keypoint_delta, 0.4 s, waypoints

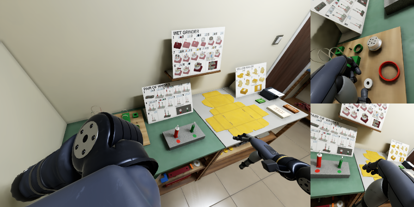R 361 491 240, -24 93 27, 19 -23 95, 96, tips 15 -12 123, 21 106 124, 4 106 125, -13 107 122, -28 104 102. L -249 734 459, 0 100 0, -63 0 -77, 22, tips 16 -21 107, 17 -72 108, 6 -43 75, -10 -40 66, -22 -40 59. Base. Head 61 42. Camera 770, 0 67 75, 100 0 0

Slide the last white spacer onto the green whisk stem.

R499500500t500500500 L501510500497501495501501503t501500500m500500501r500499499l500500500 B500500500
